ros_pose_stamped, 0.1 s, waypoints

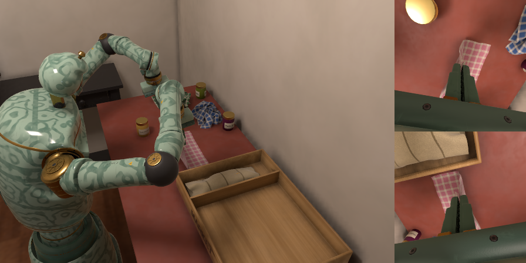R 506 -145 177, 15 -1 -99, -99 0 -15, 2. L 502 117 177, 15 -1 -99, 99 0 15, 2. Base. Camera 239 -1020 906, 28 75 -60, 93 -35 -1
right_pose: {position: {x: 0.5059, y: -0.1446, z: 0.1766}, orientation: {x: -0.705, y: 0.705, z: -0.057, w: 0.051}}
right_gripper: {position: 0.0021}
left_pose: {position: {x: 0.5020, y: 0.1175, z: 0.1774}, orientation: {x: 0.707, y: 0.703, z: 0.051, w: 0.055}}
left_gripper: {position: 0.0021}
base: {forward: 0.0000, left: 0.0000, turn_left: 0.000}

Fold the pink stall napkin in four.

right_pose: {position: {x: 0.4502, y: -0.1445, z: 0.1369}, orientation: {x: -0.707, y: 0.706, z: -0.039, w: 0.030}}
right_gripper: {position: 0.0030}
left_pose: {position: {x: 0.4459, y: 0.1176, z: 0.1376}, orientation: {x: 0.708, y: 0.705, z: 0.033, w: 0.036}}
left_gripper: {position: 0.0030}
base: {forward: -0.0003, left: 0.0000, turn_left: 0.000}
